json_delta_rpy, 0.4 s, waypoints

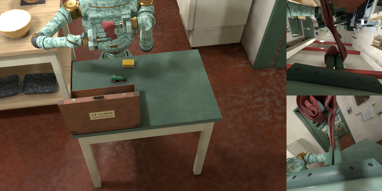R 477 -11 384, 0 100 0, 95 0 -30, 4. L 498 -9 488, -1 -100 0, 99 -1 14, 4. Base. Camera 1883 31 1542, -64 6 -77, 12 99 -2

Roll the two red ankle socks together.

{"right": {"position": {"x": -29.7, "y": -0.1, "z": 19.0}, "rotation": {"roll": -0.4, "pitch": 16.4, "yaw": 0.2}, "grip": 0.00}, "left": {"position": {"x": 0.1, "y": 0.3, "z": 0.4}, "rotation": {"roll": 0.1, "pitch": 1.6, "yaw": 0.0}, "grip": 0.00}, "base": {"forward": 0.0, "left": 0.1, "turn_left": 0.0}}
